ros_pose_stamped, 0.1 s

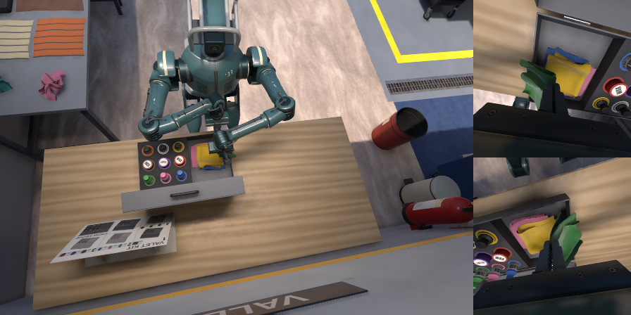R 315 -13 162, 29 0 -96, 0 100 0, 4. L 422 -14 163, -9 0 -100, 1 -100 0, 2. Base. Camera 815 -105 1287, -30 14 -94, 15 98 10
right_pose: {position: {x: 0.3149, y: -0.0134, z: 0.1621}, orientation: {x: -0.002, y: 0.989, z: -0.001, w: 0.149}}
right_gripper: {position: 0.0040}
left_pose: {position: {x: 0.4219, y: -0.0141, z: 0.1625}, orientation: {x: -0.999, y: -0.003, z: 0.045, w: 0.002}}
left_gripper: {position: 0.0023}
base: {forward: 0.0000, left: 0.0000, turn_left: 0.000}

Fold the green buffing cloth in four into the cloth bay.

right_pose: {position: {x: 0.3177, y: -0.0329, z: 0.1613}, orientation: {x: -0.001, y: 0.989, z: 0.001, w: 0.149}}
right_gripper: {position: 0.0045}
left_pose: {position: {x: 0.4246, y: -0.0340, z: 0.1617}, orientation: {x: -0.999, y: -0.003, z: 0.044, w: 0.004}}
left_gripper: {position: 0.0031}
base: {forward: 0.0000, left: 0.0001, turn_left: 0.000}
